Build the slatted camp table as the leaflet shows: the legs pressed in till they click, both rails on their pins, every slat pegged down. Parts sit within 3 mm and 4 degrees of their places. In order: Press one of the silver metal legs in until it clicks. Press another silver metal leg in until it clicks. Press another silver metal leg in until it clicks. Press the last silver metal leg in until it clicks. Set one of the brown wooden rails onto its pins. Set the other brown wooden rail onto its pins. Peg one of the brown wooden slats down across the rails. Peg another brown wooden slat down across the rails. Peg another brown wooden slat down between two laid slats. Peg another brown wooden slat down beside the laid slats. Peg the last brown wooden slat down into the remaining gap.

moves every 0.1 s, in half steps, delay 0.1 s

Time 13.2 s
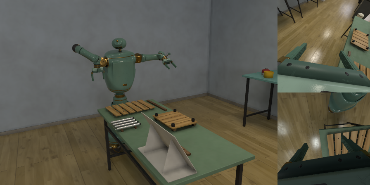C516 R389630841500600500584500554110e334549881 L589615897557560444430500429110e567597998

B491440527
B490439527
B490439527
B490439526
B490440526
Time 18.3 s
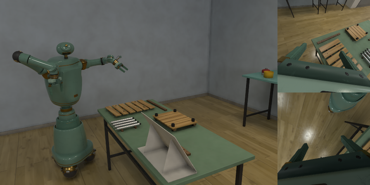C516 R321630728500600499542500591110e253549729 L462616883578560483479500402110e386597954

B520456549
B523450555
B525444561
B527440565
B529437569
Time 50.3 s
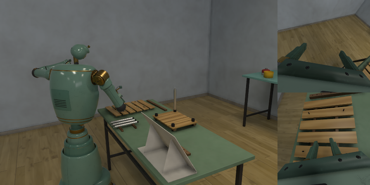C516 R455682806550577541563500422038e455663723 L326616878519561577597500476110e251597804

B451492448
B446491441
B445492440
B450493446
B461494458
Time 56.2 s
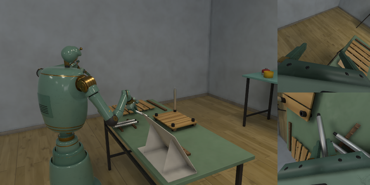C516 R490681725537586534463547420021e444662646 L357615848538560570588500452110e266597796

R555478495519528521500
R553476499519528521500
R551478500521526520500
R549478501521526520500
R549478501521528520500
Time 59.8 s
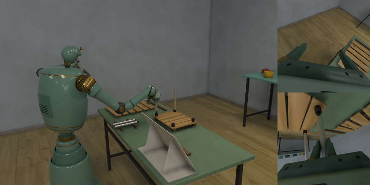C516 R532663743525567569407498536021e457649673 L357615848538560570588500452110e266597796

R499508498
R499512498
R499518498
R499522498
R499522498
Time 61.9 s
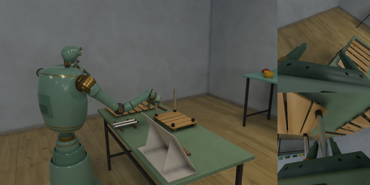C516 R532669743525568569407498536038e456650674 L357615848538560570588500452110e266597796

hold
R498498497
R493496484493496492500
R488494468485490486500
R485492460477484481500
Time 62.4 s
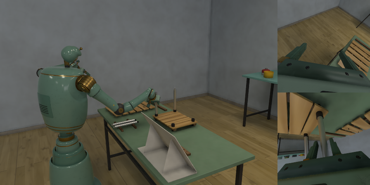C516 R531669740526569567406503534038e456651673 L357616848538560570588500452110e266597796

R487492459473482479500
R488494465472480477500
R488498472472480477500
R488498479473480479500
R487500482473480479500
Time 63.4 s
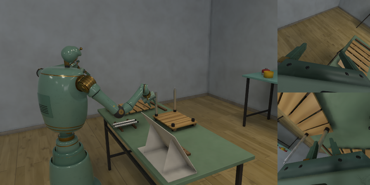C516 R524668728536584542411545487038e456653662 L357616848538560570588500452110e266597796

R472506491473476481500
R472508491473476481500
R470508492474476483500
R468508493474474483500
R465508493474474483500
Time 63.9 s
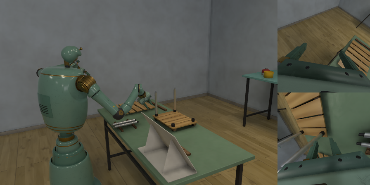C516 R516670726542586530425551458038e455654658 L357615848538560570588500452110e266597796

R463508492474474483500
R462508495475474485500
R460510496476474487500
R459510494476474487500
R456512493475472485500
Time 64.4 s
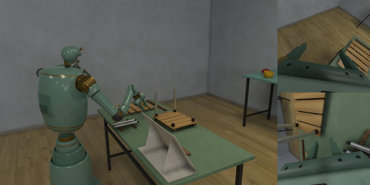C516 R507672724548585521446548430038e454656654 L357615848538560570588500452110e266597796

R455512494475470485500
R453510495476470487500
R451512496477472488500
R449512496477472488500
R446512495477470488500
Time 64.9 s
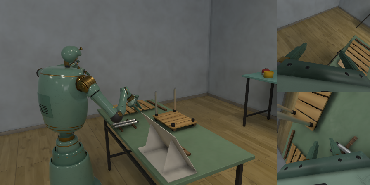C516 R495675723554582516473535410038e452657649 L357615848538560570588500452110e266597796

R444514496477468488500
R442514497478468487500
R440516496479468489500
R436518494479468489500
R431520494481468488500
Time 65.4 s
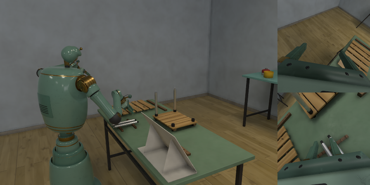C516 R480679722559579516504517402038e450658645 L357615848538560570588500452110e266597796

R430522495482468490500
R428526496482466490500
R431532497485466490500
R447536497489472493500
R466534497493482497500
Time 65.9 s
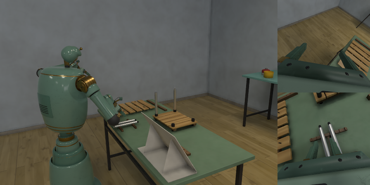C516 R461686721561576522534501406038e448659642 L357615848538560570588500452110e266597796

R483524499497492499500
R493510500500496500500
hold
R500500500500500500500
hold
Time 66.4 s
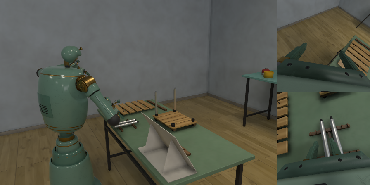C516 R458690721560576525540498408038e448658640 L357615848538560570588500452110e266597796

hold
R511526503
R522550506
R519556505
R511546503502498499500
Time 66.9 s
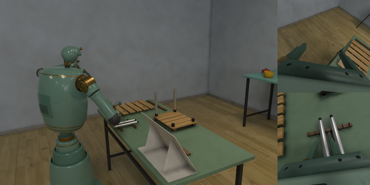C516 R461696722560576524540498408038e450657640 L357615848538560570588500452110e266597796

R503532501
R502518499
R500508500
hold
hold
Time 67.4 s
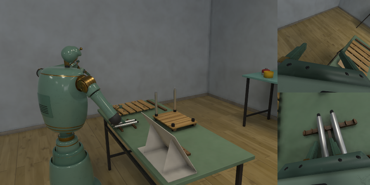C516 R462703722561575525540498409038e451656639 L357615848538560570588500452110e266597796

hold
R499498498500500500473
hold
hold
R500500500
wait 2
R498486501514508503500
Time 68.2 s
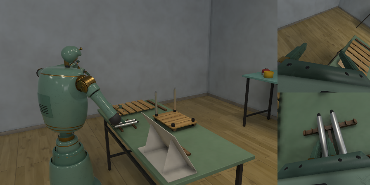C516 R462703722561575525540498409021e451656639 L357615848538560570588500452110e266597796

R499472503526516505500
R501464502535520507500
R501464502537522508500
R504470500540524509500
R508476493541526510500
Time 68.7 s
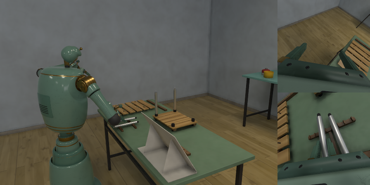C516 R462696723561572534527521406021e450656635 L357615848538560570588500452110e266597796

R512480486539526511500
R520478479538528510500
R527476475538528510500
R531476470537528511500
R535476465536528514500
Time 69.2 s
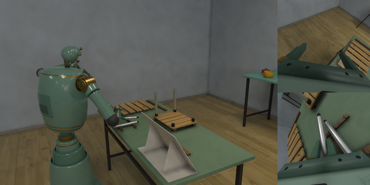C516 R466691719564564543502555416021e448653625 L357615848538560570588500452110e266597796

R539476460536530514500
R542476461535530512500
R544476460533532513500
R546474461533532513500
R550474459533532513500
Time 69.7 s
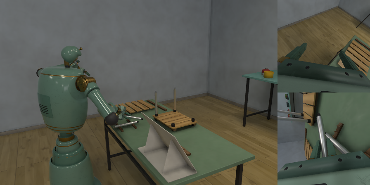C516 R477685709569557544475577441021e448646614 L357615848538560570588500452110e266597796

R552476458533532513500e502468468
R553476459532532514500e501470471
R554476461532534514500e498478478
R554476461529534513500
R556476462529536513500
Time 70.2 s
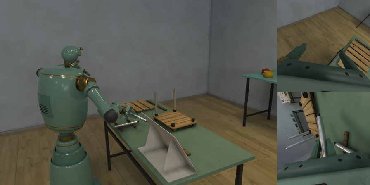C516 R490678699575553540452585477021e448638605 L357615848538560570588500452110e266597796

R557476464529536513500
R558476465529536513500
R559476467529536513500
R560476469528536511500
R562478470528538511500
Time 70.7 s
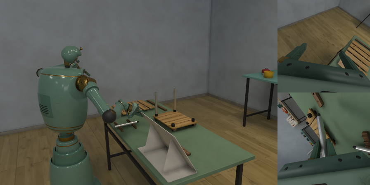C516 R505672689579554529441579516021e446638603 L357615848538560570588500452110e266597796

R561478473528538511500e499522522
R562478475527538510500e505524527
R562478475527538510500e507526535
R559480479527538510500e509530543
R561480482527540510500e514530550
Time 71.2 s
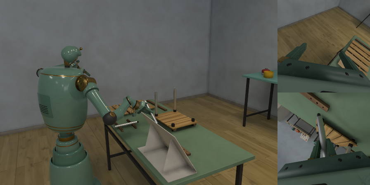C516 R521667682581556515446564554021e446644609 L357616848538560570588500452110e266597796

R562482484526540508500
R562482487525540506500
R559482490525540506500
R560482495525540504500
R561482496525540504500
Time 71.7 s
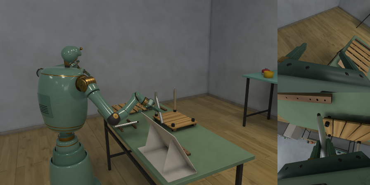C516 R537663678579561499467544583021e451651625 L357615848538560570588500452110e266597796

R559484497524542502500
R556486500524542502500
R554490505525542499500
R551492507524540497500
R547496509524542497500
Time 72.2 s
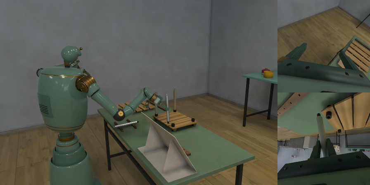C516 R552660679575565485501523597021e459651645 L357615848538560570588500452110e266597796

R541500510523540496500
R528506509520534495500e518480545
R515510505513524495500e510488524
R507506500509516495500
R503502501505508497500
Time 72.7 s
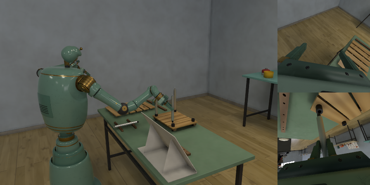C516 R561662681570566473532504595021e464645660 L357616848538560570588500452110e266597796

hold
R500500500
hold
hold
hold
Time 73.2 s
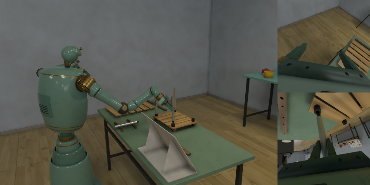C516 R562662681570566472535502593021e464645661 L357615848538560570588500452110e266597796

R500504496501500502500
R499510494
R500514496
R499516498
R500518500
R497520499
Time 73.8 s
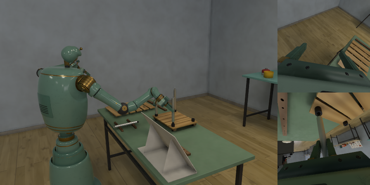C516 R562665681569567472536502593021e464646660 L357615848538560570588500452110e266597796

R499522498
R499520498
R500514500
R500514500
hold
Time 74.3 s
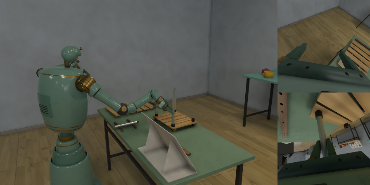C516 R562670681569566473535501593021e463647659 L356615848538560570588500452110e266597796

R499512498
R499504498
R499498498
R499496498
hold
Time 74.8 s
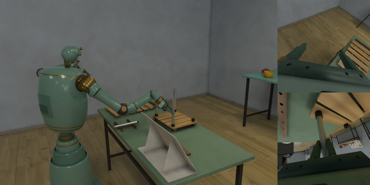C516 R562670681569567473535501593021e463647659 L357616848538560570588500452110e266597796

hold
R499496498500500500517
hold
hold
hold
hold
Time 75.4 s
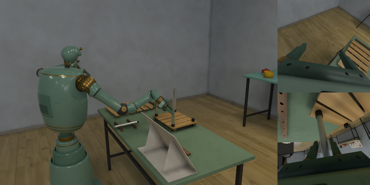C516 R562669680569566473536501593038e463647659 L357615848538560570588500452110e266597796

hold
R485494506496498500500
R458486516489490502500
R445484521481482500500
R450486518471474499500
R458492516465468500500e485516463
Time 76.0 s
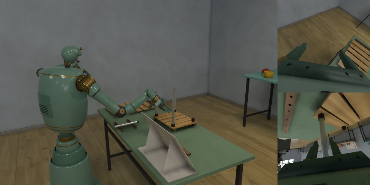C516 R554666684572564473527510596038e459651658 L356615848538560570588500452110e266597796

R463494513462466499500
R463496513462464499500
R461500512462464499500
R459502513462466499500
R459504513462466499500
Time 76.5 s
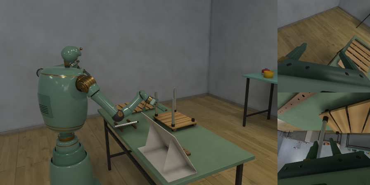C516 R544665687580555477497542591038e455654648 L357615848538560570588500452110e266597796

R457502514462466499500
R456502512464466498500
R454504513464466498500e499486452
R454506513462464499500
R454506513463466501500
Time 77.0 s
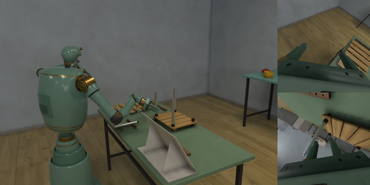C516 R532666691587548486473569567038e453653636 L357615848538560570588500452110e266597796

R454508513465466500500
R453506514464466498500
R453508514464466498500
R453508514462466499500
R453510514462466499500
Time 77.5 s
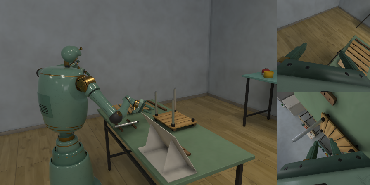C516 R520668695589545499457586529038e454649626 L357615848538560570588500452110e266597796

R453508514464466498500
R450510514464466498500
R450510514463466501500e516474484
R450510514463466501500
R451510515462466499500
